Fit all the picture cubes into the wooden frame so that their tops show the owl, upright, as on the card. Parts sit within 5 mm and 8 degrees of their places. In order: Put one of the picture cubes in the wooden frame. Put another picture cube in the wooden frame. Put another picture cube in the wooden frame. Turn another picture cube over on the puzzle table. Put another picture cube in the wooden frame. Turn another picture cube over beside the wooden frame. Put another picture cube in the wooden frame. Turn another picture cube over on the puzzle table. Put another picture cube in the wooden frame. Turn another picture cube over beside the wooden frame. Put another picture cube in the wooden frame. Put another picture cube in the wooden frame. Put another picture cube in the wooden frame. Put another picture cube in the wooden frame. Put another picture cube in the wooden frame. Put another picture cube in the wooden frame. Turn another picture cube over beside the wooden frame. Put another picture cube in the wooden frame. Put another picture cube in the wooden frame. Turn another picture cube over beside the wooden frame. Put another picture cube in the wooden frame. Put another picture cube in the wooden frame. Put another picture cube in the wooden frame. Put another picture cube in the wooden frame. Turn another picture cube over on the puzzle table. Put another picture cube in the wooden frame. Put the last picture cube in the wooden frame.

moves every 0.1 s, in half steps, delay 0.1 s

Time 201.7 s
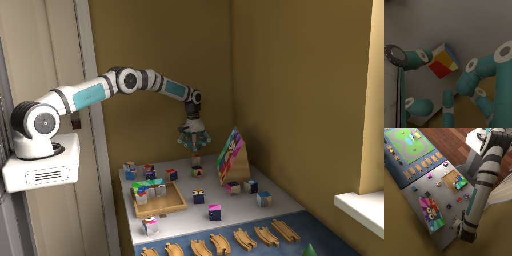C516 R493649658500600500502500600050t500453647i526492608m516521647r485522646l475492608e429553586

R499526496
R498512497
hold
R499496498
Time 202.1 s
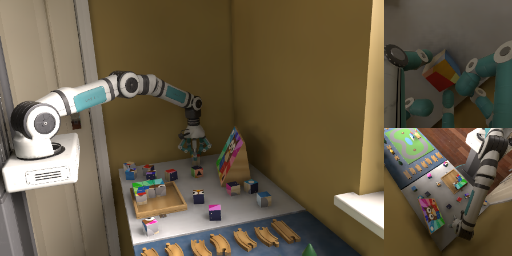C516 R493655658500600500502500600050t500453647i526492608m516521647r485522646l475492608e430555586

hold
Rt500506500m498497500r502497500
Rt500514500
Rt500514500m498497500
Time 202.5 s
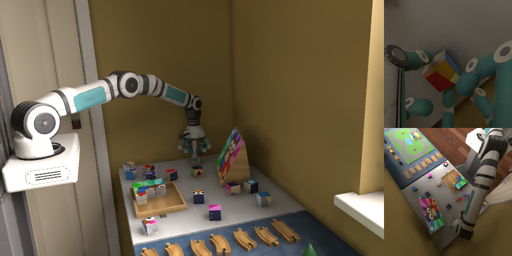C516 R493655658500600500502500600044t500459647i526492608m514520647r486520646l475492608e430555586

Rt500510500
Rt500506500
Rt500509499m498497499r501498500
Rt500511497m498496499r501496500
